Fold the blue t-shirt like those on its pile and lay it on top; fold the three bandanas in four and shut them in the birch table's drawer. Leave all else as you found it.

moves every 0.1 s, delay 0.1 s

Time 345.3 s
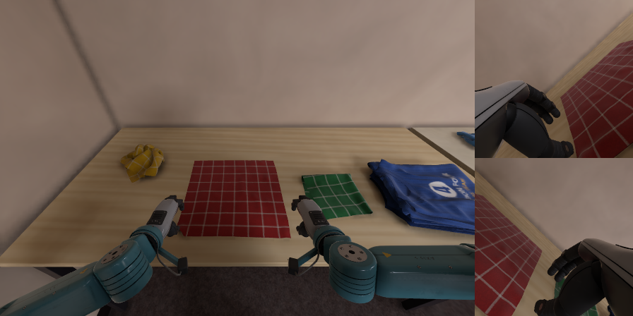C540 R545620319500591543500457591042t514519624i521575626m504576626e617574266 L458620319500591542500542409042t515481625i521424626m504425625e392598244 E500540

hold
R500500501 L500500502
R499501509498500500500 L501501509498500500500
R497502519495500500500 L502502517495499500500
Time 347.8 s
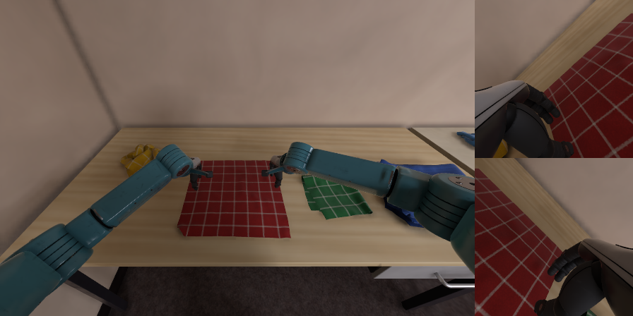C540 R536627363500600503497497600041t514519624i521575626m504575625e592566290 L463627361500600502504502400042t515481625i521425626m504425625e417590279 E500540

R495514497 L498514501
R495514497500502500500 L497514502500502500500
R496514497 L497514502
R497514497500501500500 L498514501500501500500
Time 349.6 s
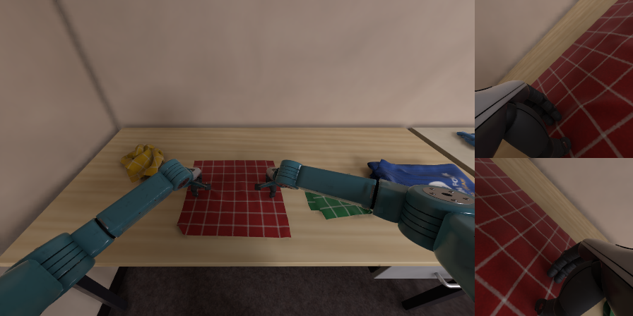C540 R533639362500600502500498600036t515520624i521571625m504572625e587572290 L462639362500600502500502400024t515471623i521435624m504430624e418593277 E500540

Rt500505500i500497500m500498500
Rt500499501i500501501 Lt500501501i500500501m500501501
Rt500503500i500498500m500499500 Lt500500501i500501500m500502500
Rt501511498i500494498m500497499 Lt501496500i500504500m500503500
Rt500501500i500499500m499500500 Lm500504499
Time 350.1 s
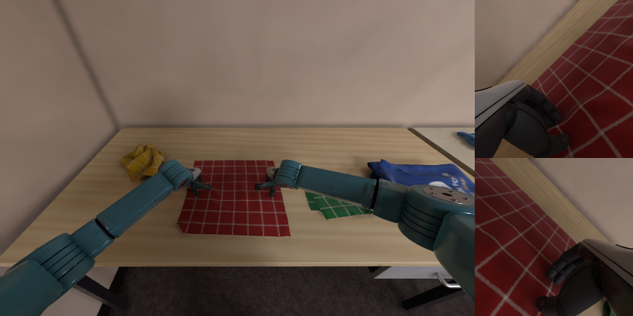C540 R533639362500600503500497600030t515524624i521568625m504570625e587572290 L462639362500600503500503400021t515469623i521435624m504432625e418593277 E500540

Rt500506499i500496500m500498500 Lt500498500m500502500
Rt500497501i500503501 Lt500501500i500501500m500502500
Rt500499500i500501500m501500500 Lt500501500
Rt500506499i500497499m500498500
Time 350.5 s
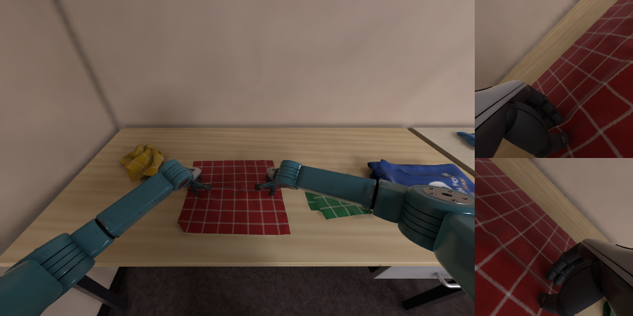C540 R533639362500600503500497600023t515529624i521566625m504568625e587572290 L462639362500600503500503400016t516468623i521438624m504435624e418593277 E500540

Rt501512497i499491498m500496499
Rt501516496i499489497m500495498 Lt500502501i500499501m500500501
Rt502518494i499488496m500493498 Lt500498500i500502500m500501500
Lt501492498i499506498m500503499
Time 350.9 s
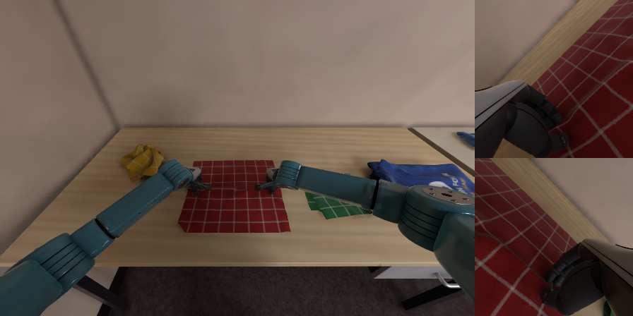C540 R533640362500600503500497600003t516542620i520557623m504563623e587572290 L462639362500600503500503400016t516468623i521438625m504436625e418593277 E500540

R500501500t501510496i500492498m500495499 Lt501486496i499510497m500505498
Rt501511496i500491498m500496500 Lt501483494i499511496m500506498
Rt501510497
Rt501512496i500489497m500497500 Lt501488495i500509497m500504499
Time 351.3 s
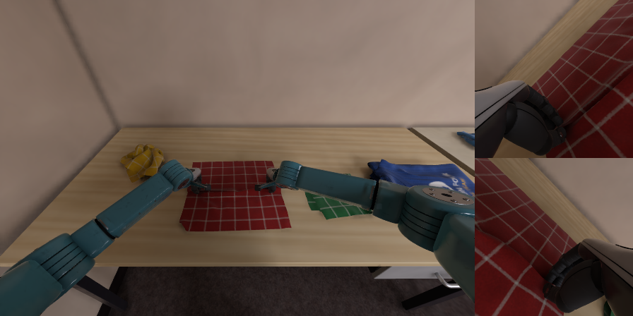C540 R533640362500600503500497600000t516543621i521557624m504558623e587572290 L462640362500600502501502400001t516458621i520444623m504442623e418593277 E500540

Rt501511496m500497499 Lt502486494i500511496m500504499
Rt501513495i499487496m500496499 Lt502485494i500512496m500504499
Rt501514495i499487495m500496499 Lt502484494m501504499
Rt501515493i499486494m500495498 Lt502484493i499513495m501505499
Rt502517492i499484493m500495498 Lt502483493i499514495
Rt502517492m500495498 Li499515494m500505498
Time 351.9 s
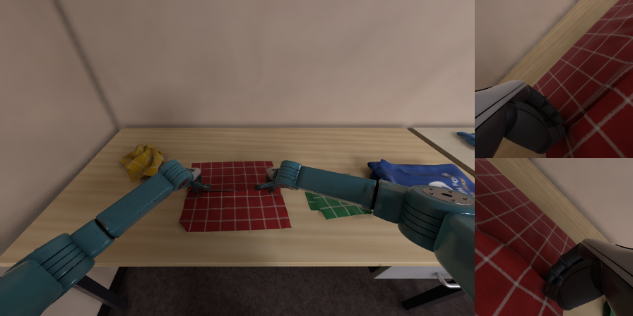C540 R533639362500600503500497600000t516544621i522557625m504556623e587572290 L462639362500600503500503400000t516457621i522444624m505444623e418593277 E500540

Lm500505498
Rt502517492 Lt502482492i498516494m500506498
Rm501495498
Ri498483493
Lt502481491i498516493
Lt502480491m500506497
Rt502518492m500495498
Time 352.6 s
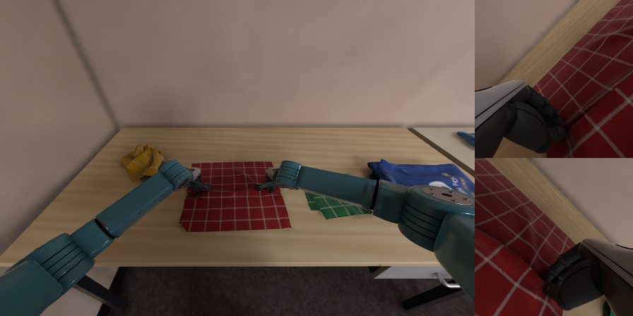C540 R533639362500600503500497600000t516544621i524556625m505556624e587572290 L462639362500600503500503400000t515458622i520444625m504446624e418593277 E500540

Li500517493
hold
hold
Rm500494497
hold
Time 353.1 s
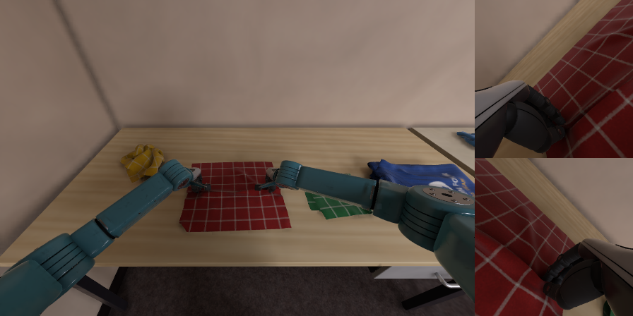C540 R533639362500600503500497600000t516545621i524556625m504556624e587572290 L462639362500600503500503400000t515457622i523446625m504446624e418593277 E500540

hold
hold
R501497500 L500497500
R501490500 L500490500
R501481501t502518492 L499481501
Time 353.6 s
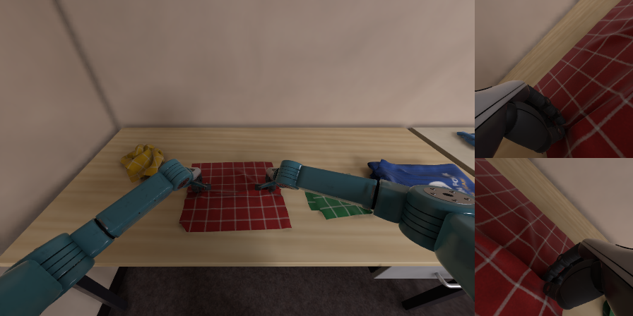C540 R533637361500600503500497600000t516545621i524556625m504555624e588571289 L462637361500600502500502400000t515457622i523446625m504446624e418593277 E500540

R501475501 L499475501
R500472501501500500500i496483493e506484503 L499473501501500500500
R500473501 L499472502
R501473501501500500500 L499473501502500500500e494489506
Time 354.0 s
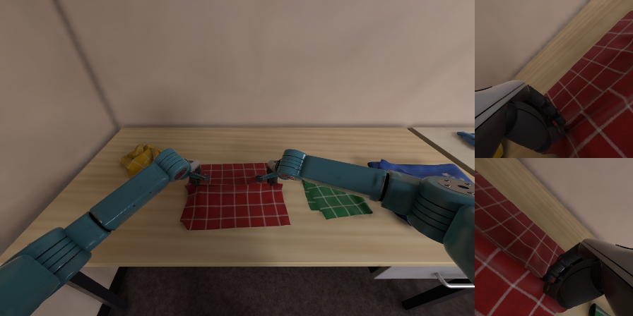C540 R533625362500600504500496600000t515545622i521557625m504555623e591566291 L462625362500600504500504400000t515457622i523446625m504446624e416590279 E500540

R501473501502500500500 L499473501502500500500
R501473501t503519491 L499473501502500500500
R501473502502500500500 L499473502502500500500
R500473504503500500500 L500474503503500500500
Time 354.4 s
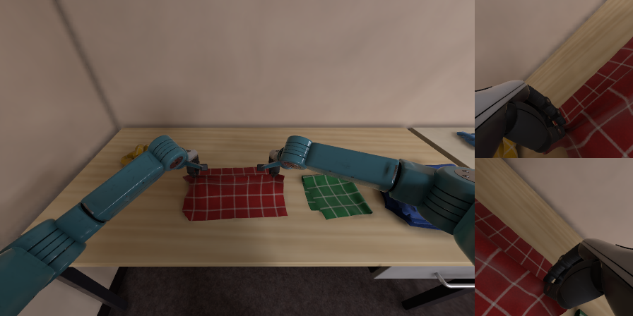C540 R533615362500600506500494600000t515545622i521557625m504555623e593561291 L462616362500600507500507400000t515457622i523446625m504446624e414586281 E500540

R501474505504501500500 L500474505504500500500
R500475507505500500500 L499474507504500500500
R500475508505500500500e501487502 L499474508505500500500
R500474508505500499500 L500474508505500500500
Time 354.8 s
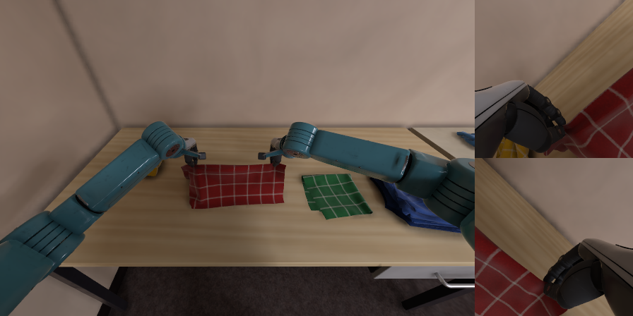C540 R533605365500599513500487599000t515545622i521557625m504555623e594557291 L462604365500599513500513401000t515457622i523446625m504446624e414583283 E500540

R501475508506500500500 L500475508506500500500
R500476510506500500500 L500476510506500500500
R501477512506500500500 L500478512506500500500
R500481517506500500500 L499482517506500501500
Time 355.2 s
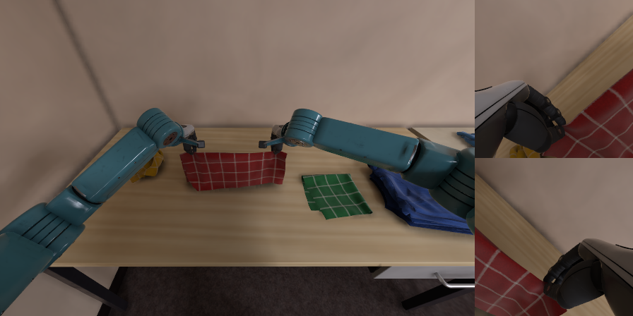C540 R534593371500597522500478597000t515545622i521557625m504555623e593553292 L462593371500597522501522403000t515457622i523446625m504446624e415579286 E500540

R500486521507500500500 L499485520507500501500
R500488523507500500500 L500487522507500500500
R501488522507500500500 L500488522507500500500
R501489518506500500500 L500491519506500500500
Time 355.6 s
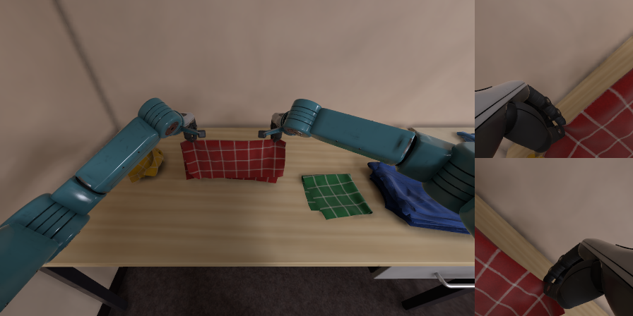C540 R533588380500595531500469595000t515545622i521557625m504555623e590552294 L462588380500595531501531405000t515457622i523445625m504446623e418576289 E500540

R501493514505500500500i499482492 L500493514505501500500
R500496508 L499496507
L499499502501500500500
Rm500494498
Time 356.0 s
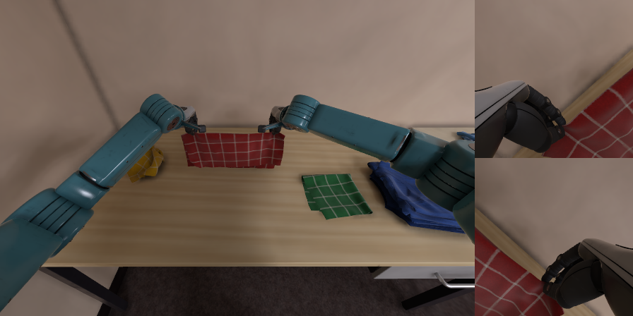C540 R533586383500594534500466594000t516545622i525555625m504555623e589552294 L462586383500594534500534406000t515457622i523445625m504446623e419575289 E500540

R501501500
hold
Ri494484493m501494497
hold
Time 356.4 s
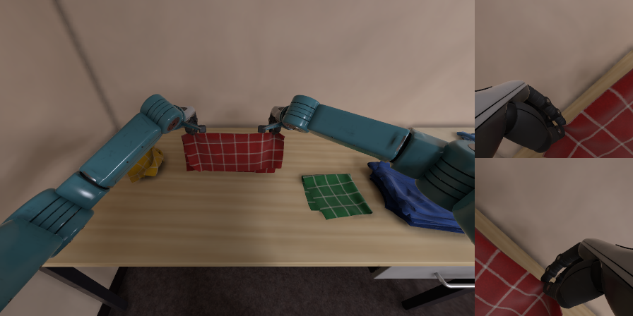C540 R533586383500594534500466594000t515545622i523555625m504554624e589552294 L462586383500594534500534406000t515457622i523445625m504446623e419575289 E500540

hold
hold
Ri499482492
hold
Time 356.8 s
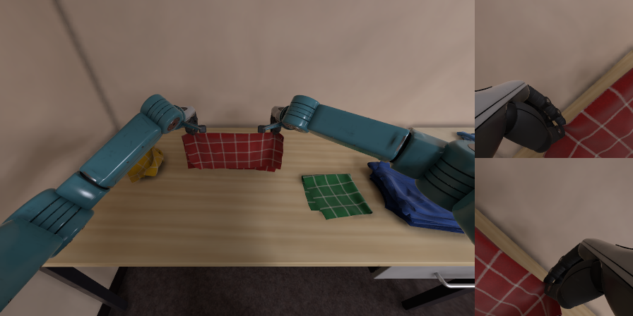C540 R533586383499594534500466594000t514545622i518556625m504554623e589552294 L462586383500594534500534406000t515457622i523445625m504446623e419575289 E500540

hold
hold
hold
hold
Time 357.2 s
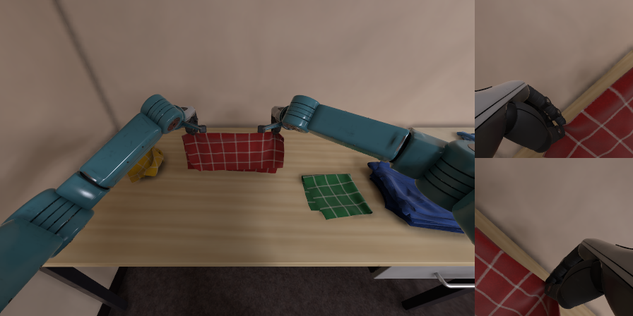C540 R533586383499594534500466594000t513545622i517557625m504554623e589552294 L462586383500594534500534406000t515457622i523445625m504446623e419575289 E500540

R502505500e501498500 L499506500
R502512499 L499512500
R502519499 L498520499e496507496
R502524498 L498524498
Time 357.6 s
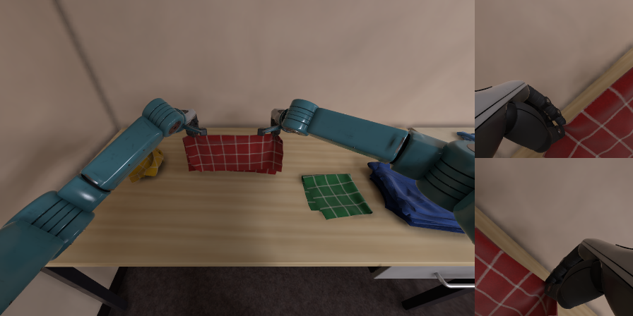C540 R533591383499594535500465594000t514545622i517557625m504554623e589553294 L462591382500594534500534406000t515457622i523445625m504446623e419577288 E500540

R501524493 L498524493
R501523486501501499500 L499522486501500500500
R502521482502501499500 L499520482502500500500
R502520481502500500500 L498520481502500500500
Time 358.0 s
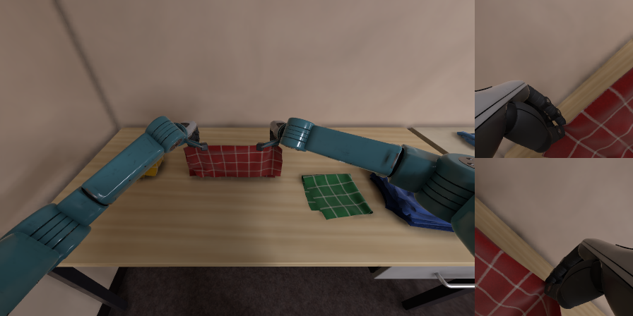C540 R533600378500593536500464593000t514545622i517557625m504554623e591559292 L462600378500593536500536407000t515457622i523445625m504446623e416583284 E500540

R502520481 L498519481502500500500
R502520480501500500500e510510492 L499519480
R502519480502501500500e509509493 L499520480501500500500
R502520480 L499520480502500500500
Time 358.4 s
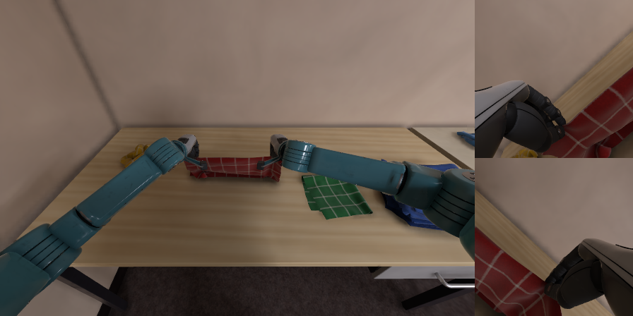C540 R533607370500592538500462592000t514545622i517557625m504554623e595564289 L462608370501593538500538407000t515457622i523445625m504446623e412589277 E500540

R501520481501500500500 L498520481
R501520480502500499500 L498519481502499501500
R502520480 L499519480
R502520480501500500500 L499519480501500500500e491508483
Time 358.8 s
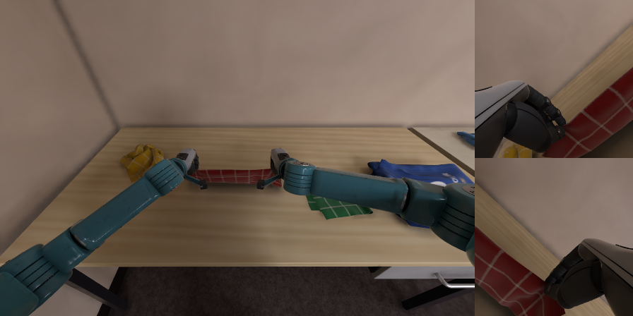C540 R533615362500591541500459591000t514545622i517557625m504554623e598569286 L462615362500591540500540409000t515457622i523445625m504446623e409595270 E500540

R502519480501500500500 L498519480501500500500
R501518479 L498518479
R502519479 L499519479501500500500
R502519480501501500500 L499518480
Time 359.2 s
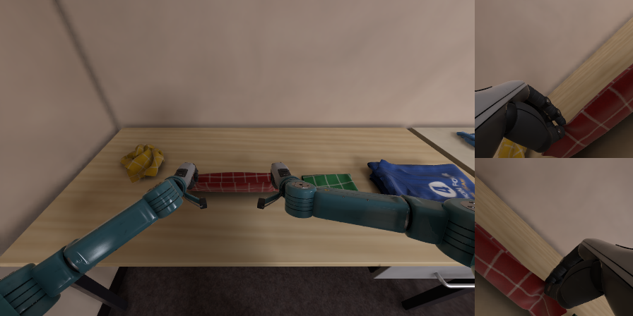C540 R533623354500591542500458591000t514545622i517557625m504554623e600574282 L462623353500591542500542409000t515457622i523445625m504446623e406599263 E500540

R501519479e503510493 L499518480501500500500
R501518479 L498518479
R502518479501500499500 L499519479
R502518479 L499518479501500500500
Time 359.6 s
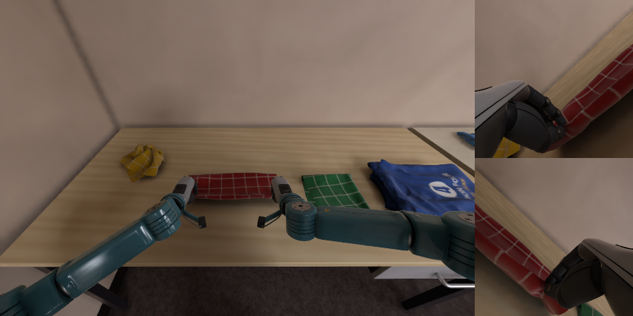C540 R533631344500590544500456590000t514545622i517557625m504554623e601579279 L462631344501590543500543410000t515457622i523445625m504446623e404603256 E500540

R502517479 L499517479e494505483
R501515478501501500500 L498515478e494504484
R501512476 L498511476500499501500e494503483
R502509475 L499508475e494503483
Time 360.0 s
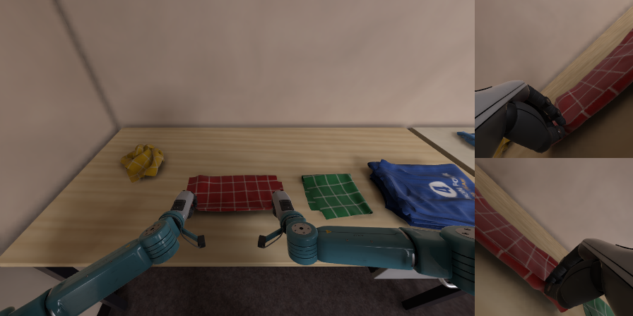C540 R533636336500590544500456590000t514545622i517557625m504554623e602583275 L462636336500590544500544410000t515457622i523445625m504446623e402605248 E500540

R502506479 L499505479
R501504484 L498504484500500500500
R501502492 L498502492
L499502497
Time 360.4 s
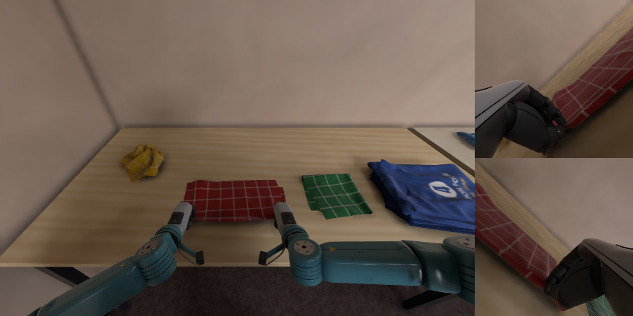C540 R533637329500589545500455589000t514545622i517557625m504554623e603585273 L462638329501590544500544410000t515457622i523445625m504446623e401605244 E500540

R502501499
L499500500
hold
hold
R501500501496500500500t504517492i502482492m501495498
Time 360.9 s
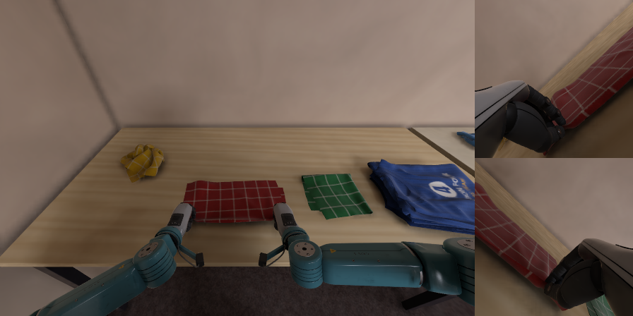C540 R533638329500590545500455590000t514545622i517557625m504554623e603585272 L462638329501590544500544410000t515457622i523445625m504446623e401605244 E500540

R501499502493500500500t503509496i502488495m500498499
R501497503491500499500t502492501i503502499m500507501e501489508
R501496503491500499500t501490503i502502500m500505502
R501495504491500500500t500483503i502508500m500511502
